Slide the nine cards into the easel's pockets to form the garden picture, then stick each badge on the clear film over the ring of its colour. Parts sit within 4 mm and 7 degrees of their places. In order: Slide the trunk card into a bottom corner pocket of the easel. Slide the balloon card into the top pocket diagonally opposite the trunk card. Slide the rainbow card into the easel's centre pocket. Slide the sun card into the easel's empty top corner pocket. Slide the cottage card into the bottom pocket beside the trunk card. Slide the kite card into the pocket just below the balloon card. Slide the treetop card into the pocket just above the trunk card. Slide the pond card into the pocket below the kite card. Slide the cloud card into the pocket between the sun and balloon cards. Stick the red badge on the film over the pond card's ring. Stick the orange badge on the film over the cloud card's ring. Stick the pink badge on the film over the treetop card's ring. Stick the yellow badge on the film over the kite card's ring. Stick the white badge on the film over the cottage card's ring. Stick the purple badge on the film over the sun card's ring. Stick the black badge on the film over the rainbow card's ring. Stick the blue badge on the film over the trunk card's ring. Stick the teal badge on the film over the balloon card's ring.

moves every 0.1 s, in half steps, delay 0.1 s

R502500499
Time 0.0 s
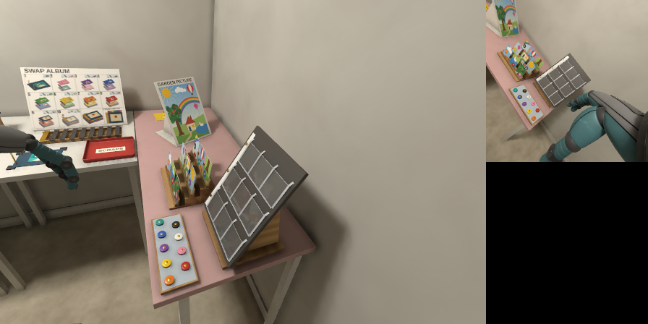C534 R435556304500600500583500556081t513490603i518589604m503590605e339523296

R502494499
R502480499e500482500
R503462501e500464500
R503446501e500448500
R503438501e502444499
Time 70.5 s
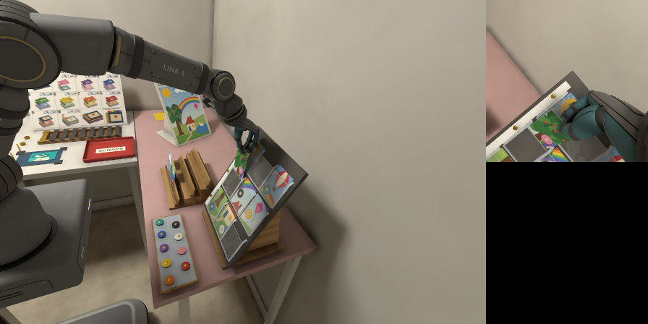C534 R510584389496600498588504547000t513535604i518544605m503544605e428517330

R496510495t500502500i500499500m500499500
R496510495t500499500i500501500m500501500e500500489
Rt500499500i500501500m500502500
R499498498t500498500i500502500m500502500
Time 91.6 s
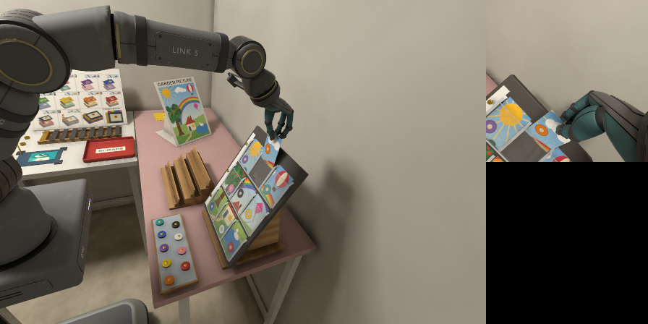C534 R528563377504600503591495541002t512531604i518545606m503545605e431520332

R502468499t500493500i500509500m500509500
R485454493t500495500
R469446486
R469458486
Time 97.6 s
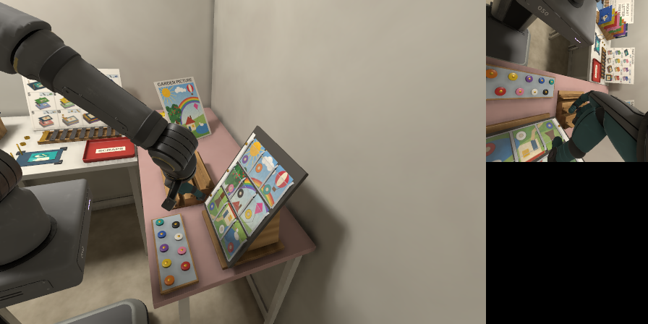C534 R479602351548585523422529556026t513513591i513567592m505536563e415511327

R498572467487500528500t500504499i501496499m500500498
R498572465487502528500t500501500i500499500m500501500
R498572465487502528500i501496499m500501500
R496572465487500528500i500498500m500500501
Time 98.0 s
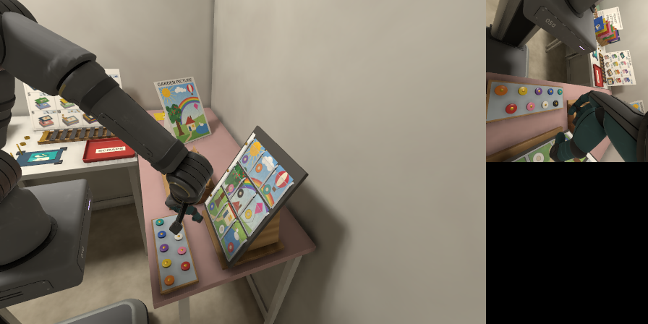C534 R479614345533593516418520554021t513516590i514563591m505537562e427516329

R496574467488500530500
R499576473488500530500t500503499i500496499m500500498
R500580477487500528500t500500499i500499500m500500499
R502578482488500526500t500501500i500501500m500500501
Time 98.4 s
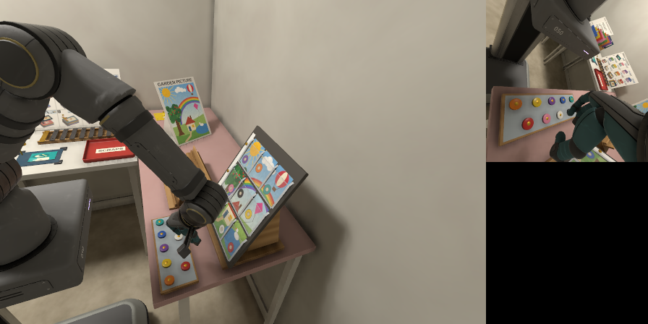C534 R478627340516598509416509553019t513517590i514560591m505537561e439526331

R501576487489500523500m500500501
R502568493490500519500i500501501
R500562496493500515500
R501552497495500510500
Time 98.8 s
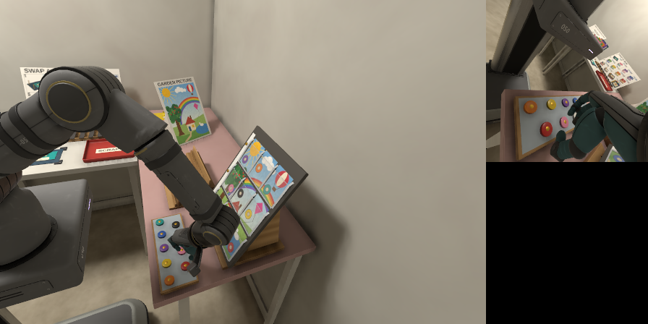C534 R477640338503600503415501553019t513518590i514562591m505537562e447538333

R501542497
R502526499499500503500
hold
R500502500
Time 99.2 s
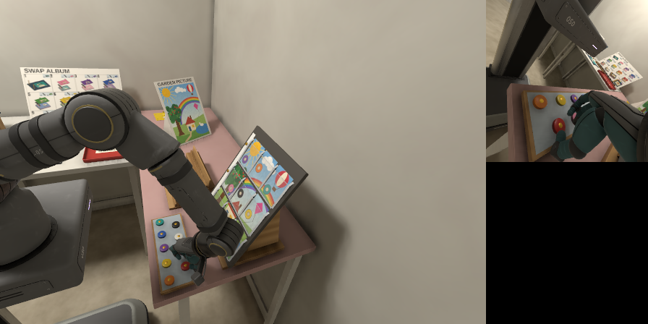C534 R477647337499600501415498553019t513518590i514561592m505537562e450543334

hold
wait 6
R497500499
hold
hold
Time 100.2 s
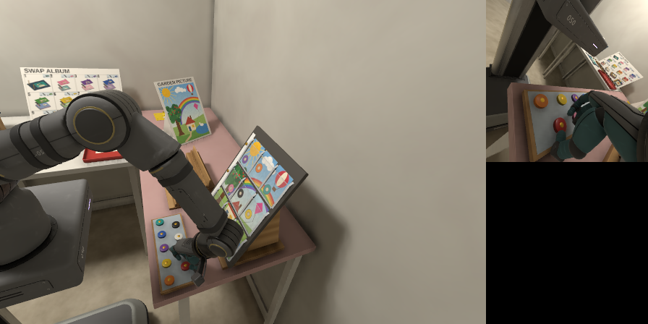C534 R477647337499600501415499552019t513518590i514561592m505537562e450543334

hold
R502500499i500499500
R502510499t501505500i501495500
R502520499
R502520499i500496500
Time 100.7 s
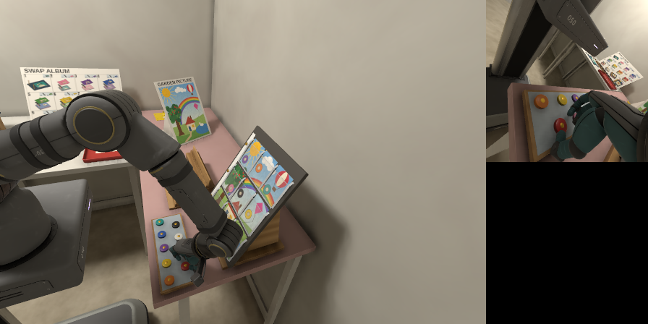C534 R477648337499600501415499552015t514520590i514559592m505537562e451544334

hold
Rt500498500i500499499
Rt500500499i501496498m500500499
Rt500504498i501494497m500500497
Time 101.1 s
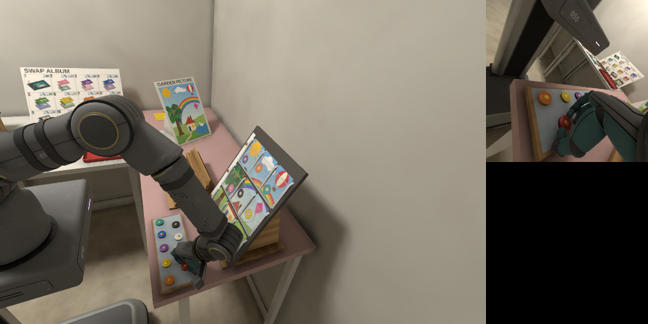C534 R477650337499600501415498553012t514521590i515555591m505537562e451545334

Rt500506498i501493497
Rt500504499i500495499m500500497
Ri501495499m500500497
Rt500503499
R500498500t500502499i501496499m500500497
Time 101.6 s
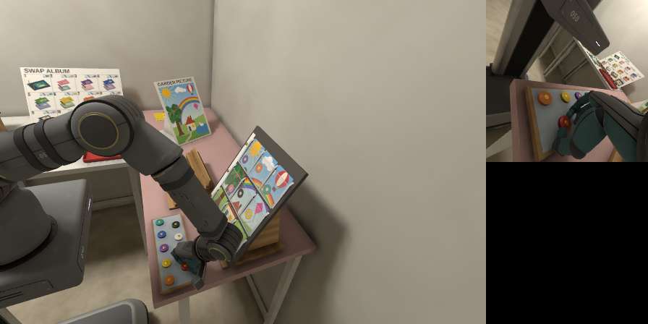C534 R477650337499600501415499552011t514522590i515555591m505537558e451545334

R500488500t500501499i500497499
R500480500t500500499
hold
Rt500501500i500500499m500500501
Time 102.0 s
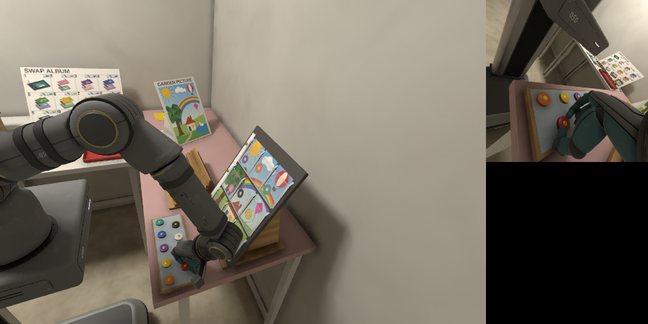C534 R477648337499600501415499553010t514523590i515553591m505537555e450543334

R500496500t500500501i499503501m500500505
hold
Rm500500505
Rm500500503
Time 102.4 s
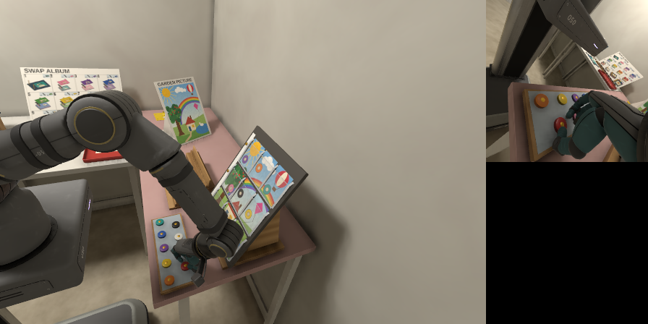C534 R477647337499600501415499552010t514523590i514555591m505537560e450543334

R499500498498500501500t499495501i499506500
Rt499494501m500500501
Rt500495500
R500498500
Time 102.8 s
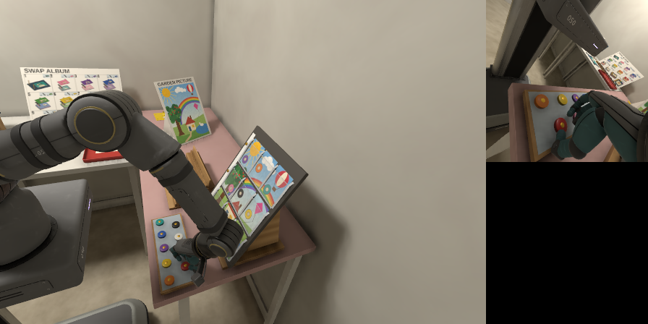C534 R477647337499600500415499552019t514517591i514561592m505536562e450543334

hold
hold
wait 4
R502512499t500505500i500495500
R503522501
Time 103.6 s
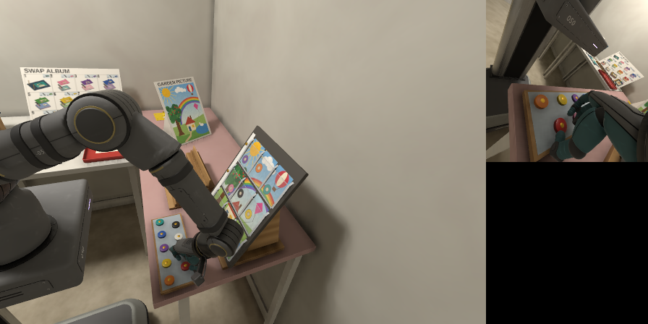C534 R477647337499600500415499552018t514518591i514560592m505536562e450543334

R503522501503500501500i500495500
Rt500503500
Ri500499500
Rt500499500
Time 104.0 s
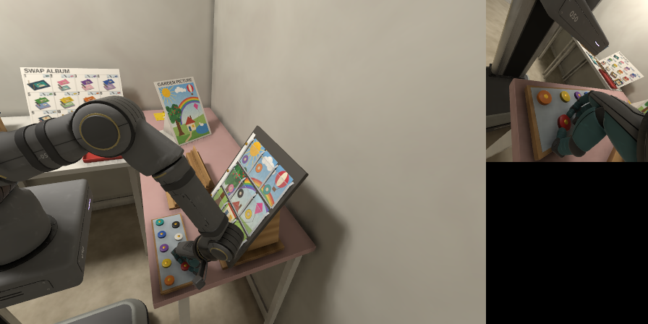C534 R478650337498600501415498553012t514522591i514556592m505536562e451545334

Rt500500499i501497499m500500499
Rt500503498i501494497m500500497
Rt500505498i501492497
Rm500500497
Rt501506499i501492498m500500497
R502498499t501505499i501493498
R502490499m500500497
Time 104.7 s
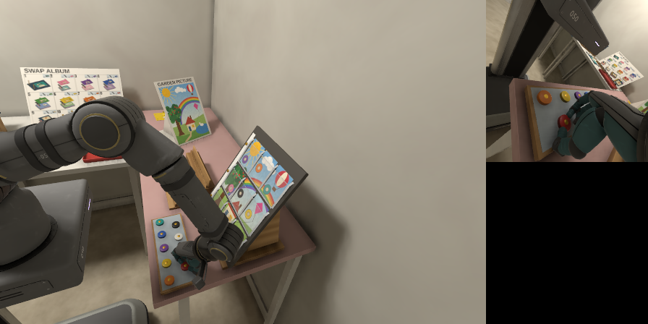C534 R478650337498600501415498552011t514523590i515555591m505537558e451545334

R501482497t501503499i501495498
R499482498t500502499i501496499m500500498
Rt499501499i500498499m500501499
Rt499500499m500500501
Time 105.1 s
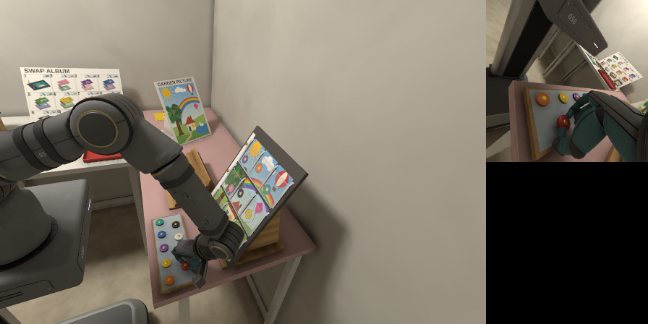C534 R478648337498600501415498553011t515522591i515554592m505537555e450544334

Rm500500502
Rt500499500i500499500m500500503
Rm500500503
R502490499500500496500t500501500
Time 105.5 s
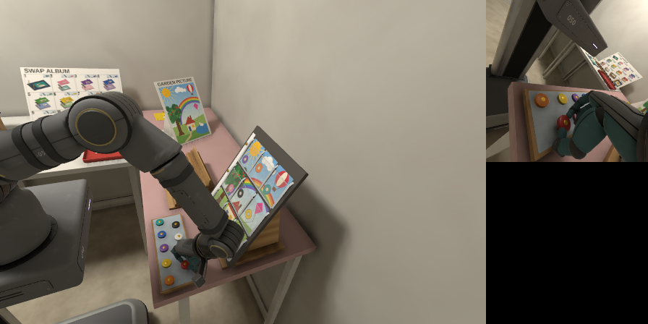C534 R478647337498600501415498552012t514521591i514555592m505537557e450544334

R504474500505500490500i500498499
R508460504508500480500t500502499i500497499
R513456506512500470500
R520462508514500463500t500501499i500498499
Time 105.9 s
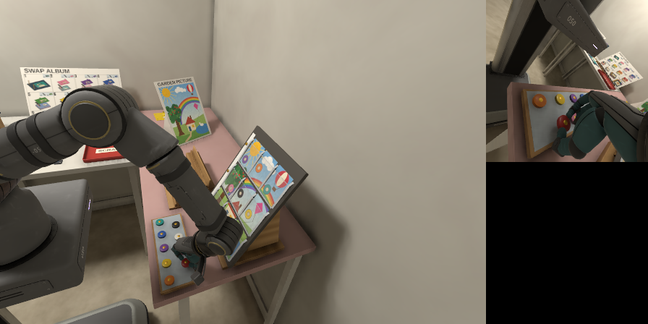C534 R479643338506600504415503552011t514522591i515554592m505537559e447537333

R527472509517500460500m500500501
R531480510519500459500
R534490511518500457500t501500500
R535494513518500457500i500498500m500500501
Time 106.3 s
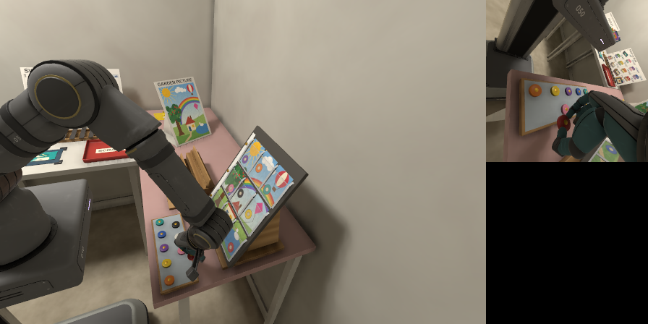C534 R484638340529595514417517553011t514522590i514555592m505537559e442530329

R535498513518502457500
R534498511519502459500t499500500m500500501
R535498508517500460500
R534496507516500458500m500500501
